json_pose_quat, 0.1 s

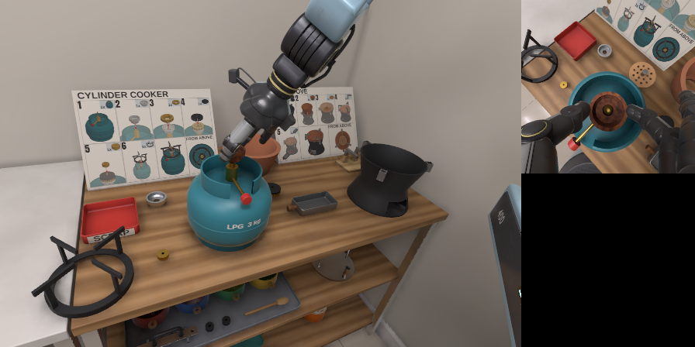R 695 0 253, 48 7 -87, 13 -99 0, 51, tips 0 -38 175, 30 108 170, 0 36 178, -30 110 169. Camera 363 493 552, 39 -76 -52, -85 -52 11
{"arm": {"position": [0.695, 0.000, 0.253], "rotation": [0.017, -0.966, -0.065, -0.250], "gripper": 0.051, "thumb": [0.000, -0.038, 0.175], "index": [0.030, 0.108, 0.170], "middle": [0.000, 0.036, 0.178], "ring": [-0.030, 0.110, 0.169]}}

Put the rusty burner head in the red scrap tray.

{"arm": {"position": [0.700, 0.004, 0.291], "rotation": [0.019, -0.966, -0.069, -0.250], "gripper": 0.036, "thumb": [0.000, -0.015, 0.169], "index": [0.030, 0.103, 0.173], "middle": [0.000, 0.001, 0.166], "ring": [-0.030, 0.102, 0.174]}}
